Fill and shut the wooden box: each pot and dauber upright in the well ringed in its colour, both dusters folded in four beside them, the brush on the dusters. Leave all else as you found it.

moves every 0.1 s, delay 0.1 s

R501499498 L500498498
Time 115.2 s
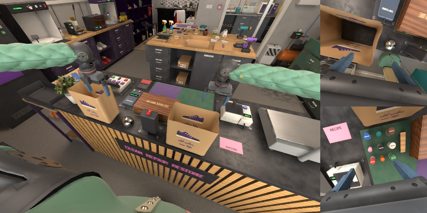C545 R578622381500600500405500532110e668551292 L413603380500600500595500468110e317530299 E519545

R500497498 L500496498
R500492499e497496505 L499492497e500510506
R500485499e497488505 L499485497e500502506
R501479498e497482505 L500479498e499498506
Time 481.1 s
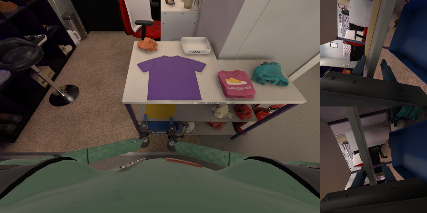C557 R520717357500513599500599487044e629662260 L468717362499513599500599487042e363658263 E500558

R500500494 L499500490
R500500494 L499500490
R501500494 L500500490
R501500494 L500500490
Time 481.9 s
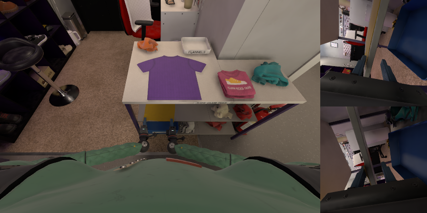C557 R520717353500513599500599487044e630662258 L468717355499513599500599487042e362658260 E500558

R501500494e502499501 L500500490
R500500495 L500500490
R500500495 L500500491
L500500494
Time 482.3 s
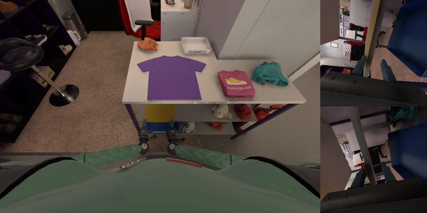C557 R521717351500513599500599487044e630661258 L468717351499513599500599487042e361658258 E500558

hold
hold
L500500498
hold
hold
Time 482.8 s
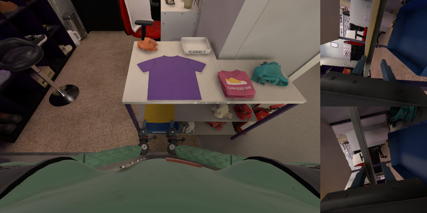C557 R521717350500513599500599487044e630661258 L468717350499513599500599487042e361658258 E500558

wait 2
R501500498 L500500497
R501500496 L500500496
R500500496 L500500495
R500500496 L499500495
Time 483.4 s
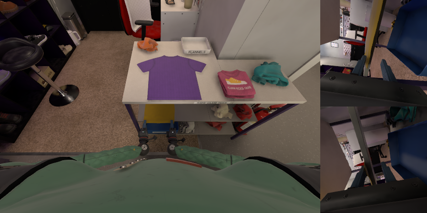C557 R521717350500513599500599487044e630661257 L468717350499513599500599487042e361658257 E500558

R500500496 L499500495
R500500496499500500490 L500500496500500500491
R500499497
R500497499500500500483 L500497499500500500484
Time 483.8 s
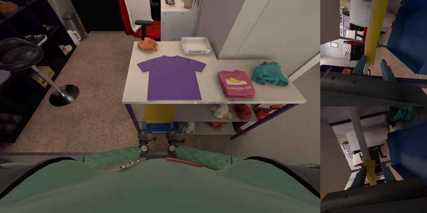C557 R521717348500514599500599486042e631661256 L468717348499513599500599487040e361658256 E500558

R500496500 L500495499
R500494500500500501492 L500494500500500500492
R500494500 L500494501
R500494500500500500492 L500495501500500500492
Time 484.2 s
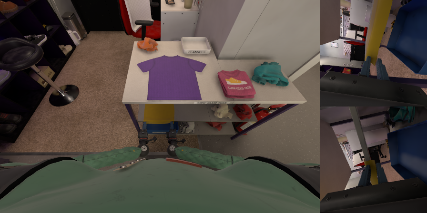C557 R521716348499514599500599486018e631661256 L468716348499514599500599486018e360657256 E500558

R500494500 L500495500
R500494500501500500495 L500494500500500500495
R500495500501500500495 L500494500500500500495
R501494502 L500494502
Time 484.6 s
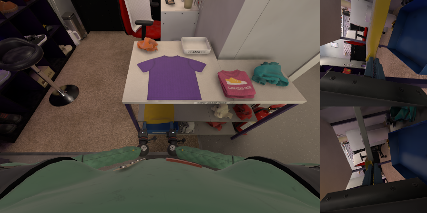C557 R521714348499513599500599487003e632661256 L468714348499514599500599486002e359657256 E500558

R501494503 L500494502
R500495502 L500494502
R500497501
hold
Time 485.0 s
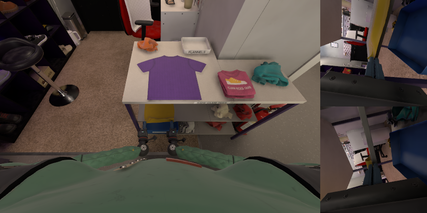C557 R521712349499513599500599487002e632660257 L468712348499514599500599486002e359656256 E500558

hold
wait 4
R500498496 L500497498
R500497493 L500496494
R501496492 L500496492e498498500
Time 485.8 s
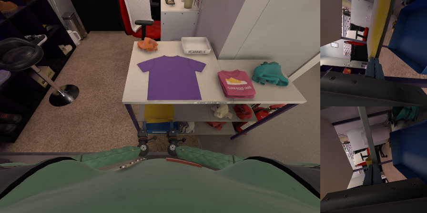C557 R521711347499513599500599487002e633660256 L468711347499514599500599486002e358656255 E500558

R501496492 L500497491
R500497492 L500497491
R500497492 L500497490
R500496492e502499500 L500497491
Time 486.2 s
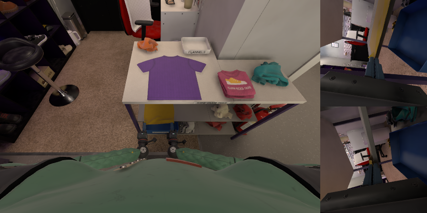C557 R521710344499513599500599487002e633660254 L468710343499514599500599486002e358656254 E500558

R500496492 L500497491
R500497493 L500496491
R500497492 L500496491
R500497491 L500497491
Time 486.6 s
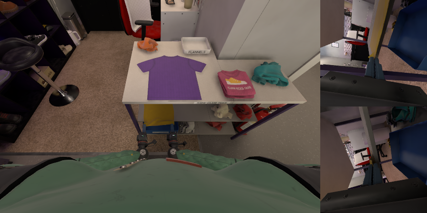C557 R521709341499513599500599487002e634659253 L468709340499514599500599486002e357655252 E500558

R500497492 L500497492
R500497495 L500498495
L500499498
L500499499
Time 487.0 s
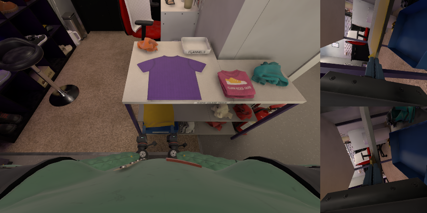C557 R521708339499513599500599487002e635659252 L468709338499514599500599486002e356655251 E500558

hold
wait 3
R500496496498500500500 L500496497498500500500
R500493493496499500500 L500492495497500500500
R500489490494500500500 L501488493496500500500
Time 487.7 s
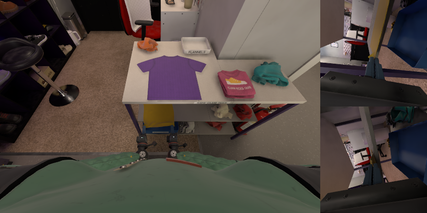C557 R521707337499516599500599484002e636659251 L468707336499516599500599484002e355655250 E500558

R500486489494500500500 L502486491494500500500
R500484489494500499500 L502483489493500500500e492494500
R499483489493501499500 L501482489493500500500
R499483489493501500500e505497500 L501483491494500500500
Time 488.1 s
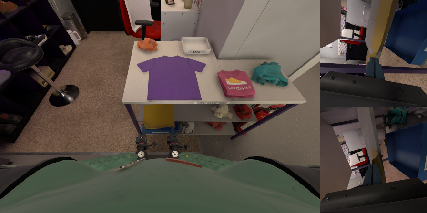C557 R520701333500527596501596473002e638657249 L469701332499526596500596474002e352652250 E500558

R500482490494500500500 L501483491494501500500
R500481492493500500500 L501481492493501500500
R500482493493500500500 L501481494493500500500
R500481495493501500500 L500481495493500500500
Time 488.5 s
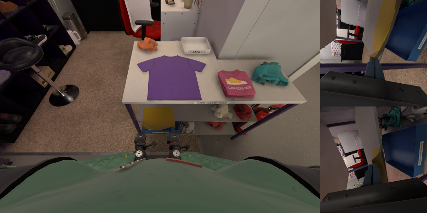C557 R520693329500537593501593463002e641655249 L469693329500536593500593464002e349650249 E500558

R500481496493501500500 L500481496493500500500
R499480496494500500500 L500480496493500500500e496496506
R500480496494500500500 L501480496494500500500e497496507
R500479496493500500500 L501480496494500500500e498497506
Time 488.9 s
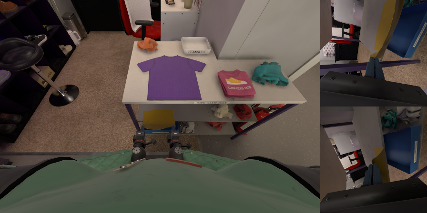C557 R520685327500546589500589454002e642654249 L469685327500546589500589454002e348648251 E500558

R500480497493500500500 L500480496493500500500e499498506
R500479497494500500500 L500479497493500500500e499498507
R500479497494500500500 L500478497494500500500e500498507
R500479497493500500500 L500479497494499500500e501499508
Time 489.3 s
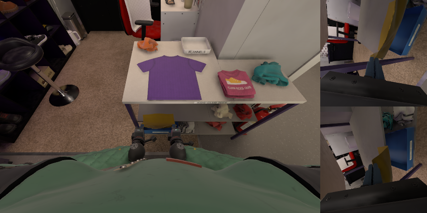C557 R520676326500555584501584445002e642654252 L469676326500555584500584445002e347647253 E500558

R500479497493500500500 L500479497493500500500e502500508
R500480498494500500500 L501480498494500500500e502500508
R500481498495500500500 L500482498495500500500e503501509
R500485499497501500500 L500486499496500500500e503501507
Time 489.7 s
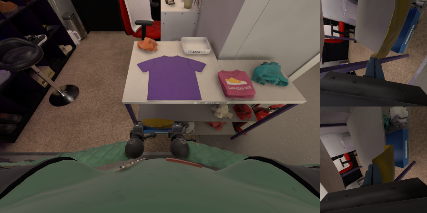C557 R520668325500563578501578437002e641655255 L469668325500562578500578438002e347647256 E500558

R501490499498501500500 L501490499497500500500e503501505
R501494499498500500500 L500494500
hold
hold
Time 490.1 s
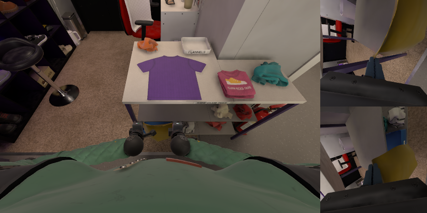C557 R520666325500565576500576435002e640655256 L469666325500564577500577436002e348647257 E500558

L501499499
hold
hold
hold
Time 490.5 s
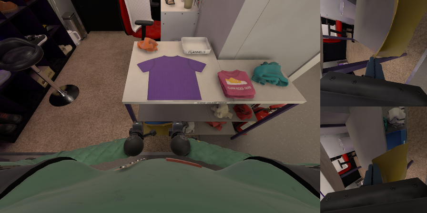C557 R520666325500565576500576435002e640655256 L469666325500564577500577436002e348647257 E500558

L501499499
hold
hold
hold
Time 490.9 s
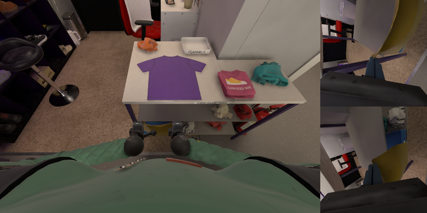C557 R520666325500565576500576435002e640655256 L470666325500564577500577436002e348648257 E500558

hold
L500498499
hold
hold
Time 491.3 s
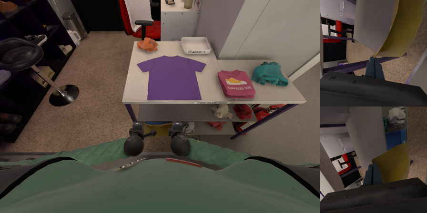C557 R520666325500565576500576435002e640655256 L470666325500564577500577436002e348648257 E500558

hold
R500497499 L500497499
R500493499e501494503 L500494499e501495501
R500490499e501489503 L500490500e501490501
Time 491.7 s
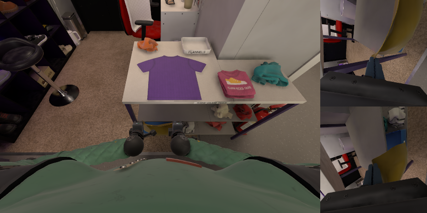C557 R520665325500565576500576435002e640655256 L470665325500564577500577436002e348648257 E500558

R500487499e501486501 L500487500e501487501
R500485499e500485501 L500484499e501485501
R500481500e500482501 L500481499e501482501
R500478500e500479501 L500478499e501480502
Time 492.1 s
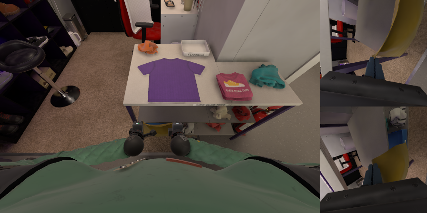C557 R520665325500565576500576435002e640655257 L470665325500564577500577436002e348648257 E500558

R500475499e500479501 L500475499e501480502
R500474499e499479502 L501473499e501480503
R500476499e500479501 L501476499e501480502
R500478499e500479501 L500478500e501480501
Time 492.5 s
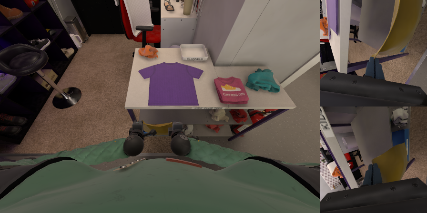C557 R520664325500565576500576435002e640655257 L470664325500564577500577436002e349648258 E500558

R500478499e500479501 L500478500e500479501
R500479500e501479500 L500479499e500479501
R501477500e500478501 L500477499e500479501
R501479499e501479501 L500479499e500480501
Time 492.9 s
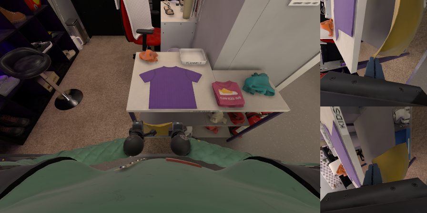C557 R520664325500565576500576435002e640655257 L470664325500564577500577436002e348648258 E500558

R500478499e500479501 L500478499e500480502
R500479499e500479501 L500479499e500479501
R500478499e500479501 L500478499e501480501
R500479499e500480501 L500479499e501480501
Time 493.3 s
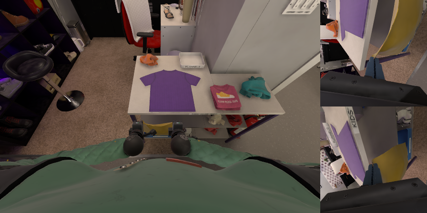C557 R520664325500565576500576435002e640655257 L470664325500564577500577436002e348648258 E500558

R500479499e500480501 L500479499e500480501
R500479499e500479500 L500480499e500480501
R500478499e500479501 L500478499e501480502
R500479499e500479501 L500478499e501480502
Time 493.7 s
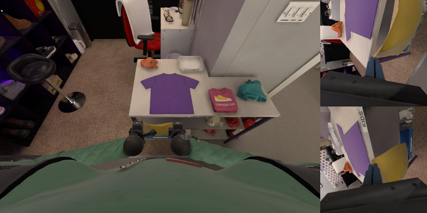C557 R520664325500565576500576435002e640655257 L470664325500564577500577436002e348648258 E500558

R500479500e500479501 L501478499e501480502
R500479499e501479501 L501480499e501480501
R500480499e501479501 L500480499e500480501
R501478499e500479501 L500478499e500480502
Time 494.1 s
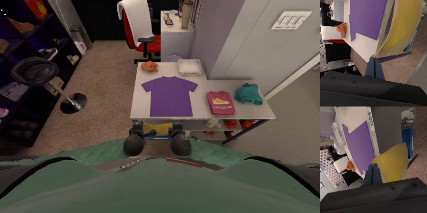C557 R520664325500565576500576435002e640655257 L470664325500564577500577436002e348648258 E500558

R501478499e500479501 L500478499e500480502
R500480499e500480501 L500480500e500481501
R500480499e500480501 L500479500e500480501
R500479499e500480501 L500479499e501480502
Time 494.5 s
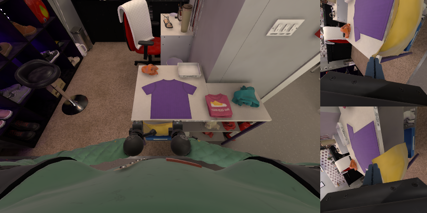C557 R520664325500565576500576435002e640655257 L470664325500564577500577436002e348648258 E500558

R500479499e500480501 L500479498e500480501
R500479499e500480501 L500479499e501480501
R500479499e500479501 L500479499e501480502
R500478499e500479501 L501478499e501479502
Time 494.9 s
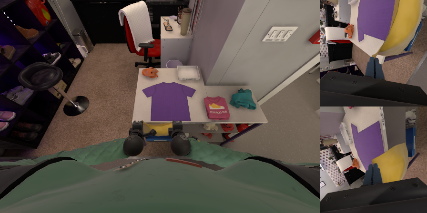C557 R520664325500565576500576435002e640655257 L470664325500564577500577436002e348648258 E500558

R500478499e500479501 L500478499e501480502
R500478499e500479501 L500478499e500480501
R500479499e501479501 L500479499e500480501
R500478499e501479501 L500478499e501479502
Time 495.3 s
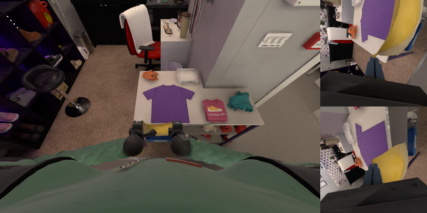C557 R520664325500565576500576435002e640655257 L470664325500564577500577436002e348648257 E500558

R501479499e501479501 L500479499e501479502
R501479499e500479501 L501479499e501480502
R500479499e500479501 L501479499e501480501
R500480499e500479501 L500480499e500479501
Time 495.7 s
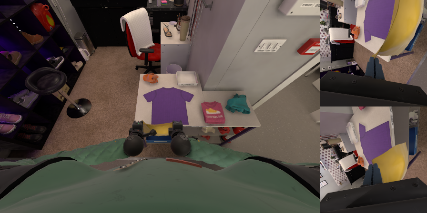C557 R520664325500565576500576435002e640655256 L470664325500564577500577436002e349648257 E500558

R500482499e501479501 L500481499e500479501
R500485499e501480500 L500485499e500481500
R500488499e501485500 L500488499e500486501
R500492499e501492501 L500492499e500492502
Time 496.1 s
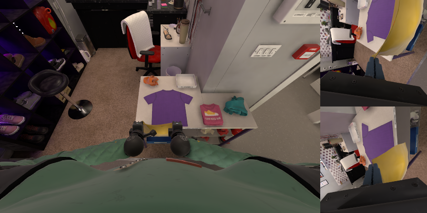C557 R520666325500565576500576435002e640655256 L470666325500564577500577436002e348648257 E500558

R500495499e500496502 L500495499e501497502
hold
hold
hold
hold
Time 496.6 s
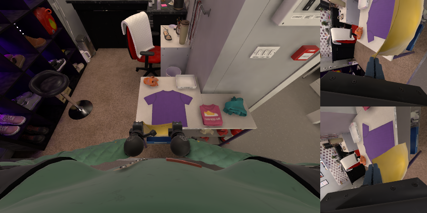C557 R520666325500565576500576435002e640655256 L470666325500564577500577436002e348648257 E500558

R502492502499500501500 L501498500
R502488504498500501500
R501492503
hold
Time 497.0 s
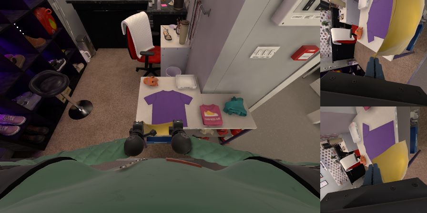C557 R521663326499566575500575434002e640655258 L470666325500564577500577436002e348648257 E500558

hold
hold
hold
hold
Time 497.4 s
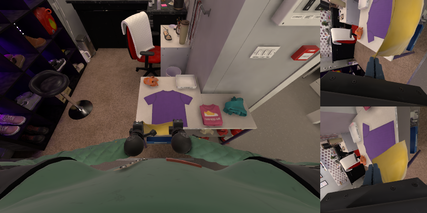C557 R521663326500566575500575434002e640655258 L470666325500564577500577436002e348648257 E500558

hold
hold
hold
hold
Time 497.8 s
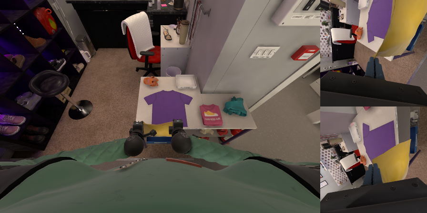C557 R521663326500566575500575434002e640655258 L470666325500564577500577436002e348648257 E500558

hold
hold
hold
hold
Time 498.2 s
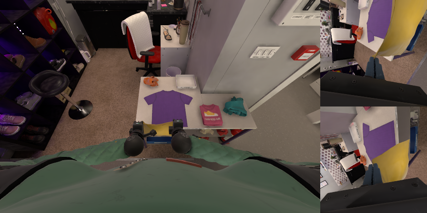C557 R521663326500566575500575434002e640655258 L470666325500564577500577436002e348648257 E500558

hold
hold
hold
hold
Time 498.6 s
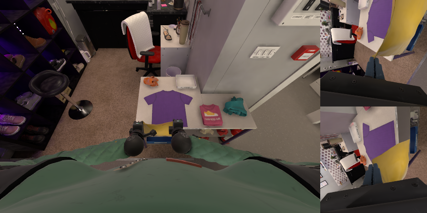C557 R521663326500566575500575434002e640655258 L470666325500564577500577436002e348648257 E500558

hold
hold
hold
hold
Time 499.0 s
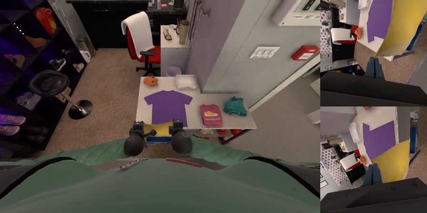C557 R521663326500566575500575434002e640655258 L470666325500564577500577436002e348648257 E500558

hold
R502497506 L503493508498499501500
R504494514500500499500 L505486519497499501500
R505489523498500499500 L505482525497500500500
R506484528497500500500 L505480528496500500500
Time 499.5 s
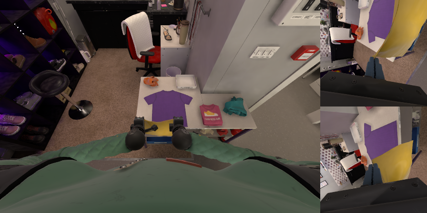C557 R522661333500567574500574433002e640654263 L471661332499567574500574433002e352649264 E500558

R505479530496500500500 L505477530496500500500
R503475530495500500500 L504475531495500500500e512498536
R502472529495500500500 L502473529495500500500e511495537
R501470528495500500500 L500470528495500500500
